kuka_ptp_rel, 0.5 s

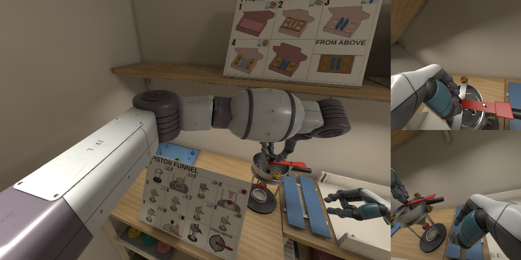R joints 58 100 -80 119 17 1 125, 518 -446 175, 27 71 -65, 93 -36 0, 10, tips 21 37 153, 23 80 154, 8 54 93. L joints 102 -4 -91 85 58 -106 114, 648 -258 286, 1 1 -100, -87 -49 -1, 21, tips 21 -35 153, 30 -77 155, 6 -77 155. Torso joints 552. Base. Camera 139 9 695, 85 9 -52, 10 -99 0

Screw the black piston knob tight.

R: PTP_REL {A1 -0.12, A2 -0.03, A3 0.13, A4 -0.01, A5 0.00, A6 -0.02, A7 0.02}
R: GRIP(10.1)
L: PTP_REL {A1 -0.15, A2 0.20, A3 -0.18, A4 0.26, A5 -0.29, A6 0.53, A7 -0.48}
L: GRIP(3.1)
L: SET_thumb({thumb_x 0.5, thumb_y -11.0, thumb_z -3.5})
L: SET_index({index_x -0.1, index_y 7.7, index_z -2.7})
L: SET_middle({middle_x 0.8, middle_y 5.1, middle_z -1.6})
